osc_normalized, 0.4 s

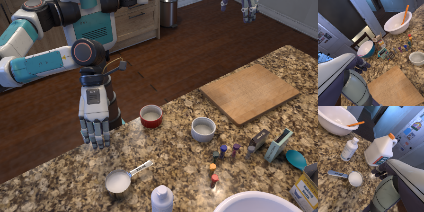R 598 -198 199, -1 0 -100, 90 -44 -1, 93, tips 15 -10 122, 21 103 119, 4 105 123, -13 105 119, -28 102 98. L 517 368 361, 0 0 -100, -100 0 0, 93, tips 15 10 122, 21 -103 119, 4 -105 123, -13 -106 119, -28 -102 98. Camera 1078 -328 774, -58 39 -71, 56 83 -1

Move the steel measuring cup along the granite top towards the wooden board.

[0.414, -0.126, -0.382, -0.001, -0.003, -0.501, -1.00, 0.000, 0.000, 0.000, 0.000, 0.000, 0.000, 0.000, 0.000, 0.000, 0.000, 0.000, 0.000, 0.000, 0.000, 0.000, -0.005, -0.002, 0.003, 0.000, 0.000, 0.000, -1.00, 0.000, 0.000, 0.000, 0.000, 0.000, 0.000, 0.000, 0.000, 0.000, 0.000, 0.000, 0.000, 0.000, 0.000, 0.000]
